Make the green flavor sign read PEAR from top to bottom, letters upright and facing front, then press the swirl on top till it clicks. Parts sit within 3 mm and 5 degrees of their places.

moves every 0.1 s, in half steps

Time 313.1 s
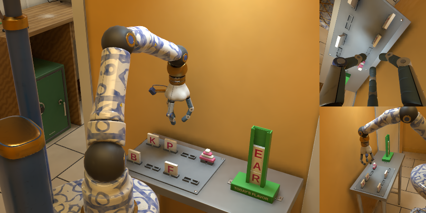C527 R515697602500600500551500586035t500474646i523513646m478513646e472600543

R465566528e484536534
R483556514
R495538503
R500520500
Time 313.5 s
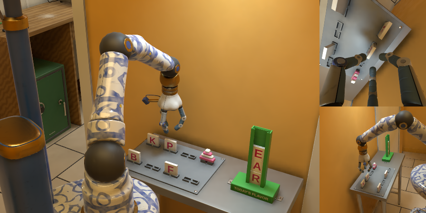C527 R510708606500600500551500586035t500474646i523513646m478513646e470606548

R501508498
hold
R500500500
hold
hold
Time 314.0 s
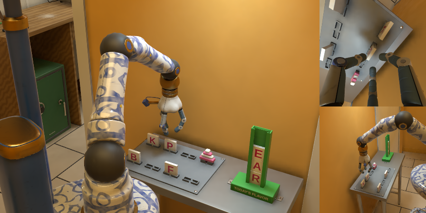C527 R510710606500600500551500586035t500474646i523513646m478513646e470606549

hold
R503518500
R504538498499502502500
R504552498
